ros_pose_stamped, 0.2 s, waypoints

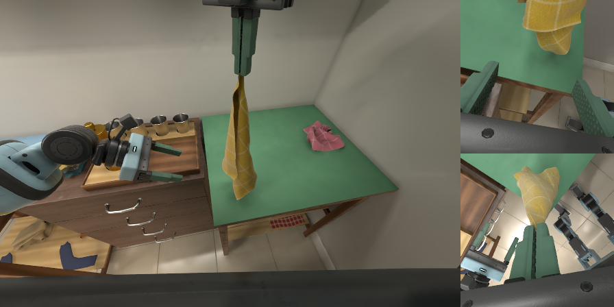R 471 -27 412, -1 0 -100, -54 -84 0, 1. L 450 142 170, 17 -80 -57, -98 -21 0, 81. Base. Camera 191 -1 510, 66 -1 -75, -2 -100 0
right_pose: {position: {x: 0.4713, y: -0.0272, z: 0.4125}, orientation: {x: 0.960, y: -0.281, z: -0.003, w: 0.001}}
right_gripper: {position: 0.0014}
left_pose: {position: {x: 0.4499, y: 0.1423, z: 0.1704}, orientation: {x: 0.691, y: -0.556, z: 0.359, w: 0.290}}
left_gripper: {position: 0.0810}
base: {forward: 0.0000, left: 0.0000, turn_left: 0.000}

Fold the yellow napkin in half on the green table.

right_pose: {position: {x: 0.4704, y: -0.0275, z: 0.4130}, orientation: {x: 0.902, y: -0.431, z: -0.004, w: 0.000}}
right_gripper: {position: 0.0000}
left_pose: {position: {x: 0.4377, y: 0.1362, z: 0.1704}, orientation: {x: 0.722, y: -0.516, z: 0.374, w: 0.269}}
